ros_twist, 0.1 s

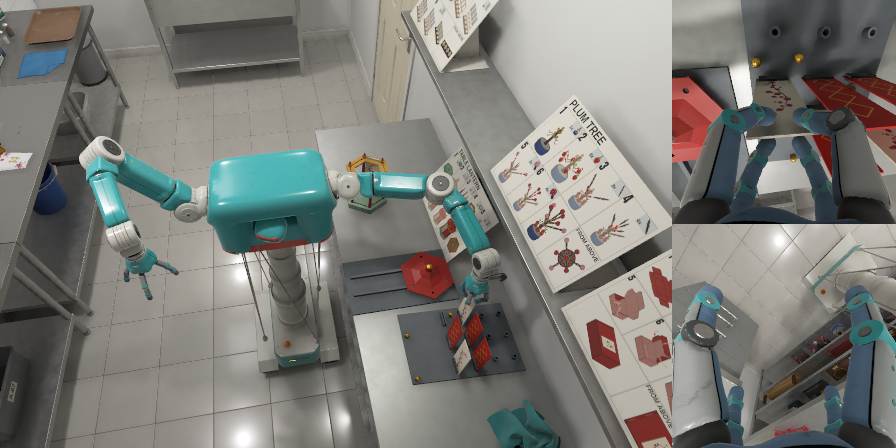R 293 -385 1284, 0 0 -100, 0 100 0, 126, tips 0 -73 123, 72 0 123, 0 72 123, -72 0 123. L 425 659 1046, 13 -1 -99, 73 68 9, 27, tips 0 20 123, 19 0 123, 0 -20 124, -20 0 123. Base. Camera 1030 63 2451, -58 10 -81, 17 99 0

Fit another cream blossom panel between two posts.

right_twist: {linear: {x: 0.000, y: 0.000, z: 0.000}, angular: {x: 0.00, y: 0.00, z: 0.00}}
right_gripper: {position: 0.126}
right_thumb: {thumb_x: 0.000, thumb_y: 0.000, thumb_z: 0.000}
right_index: {index_x: 0.000, index_y: 0.000, index_z: 0.000}
right_middle: {middle_x: 0.000, middle_y: 0.000, middle_z: 0.000}
right_ring: {ring_x: 0.000, ring_y: 0.000, ring_z: 0.000}
left_twist: {linear: {x: 0.000, y: 0.000, z: 0.000}, angular: {x: 0.00, y: 0.00, z: 0.00}}
left_gripper: {position: 0.021}
left_thumb: {thumb_x: 0.000, thumb_y: -0.042, thumb_z: 0.011}
left_index: {index_x: -0.049, index_y: 0.000, index_z: 0.000}
left_middle: {middle_x: 0.000, middle_y: 0.059, middle_z: 0.000}
left_ring: {ring_x: 0.059, ring_y: 0.000, ring_z: 0.000}
cmd_vel: {linear: {x: 0.000, y: 0.000}, angular: {z: 0.00}}
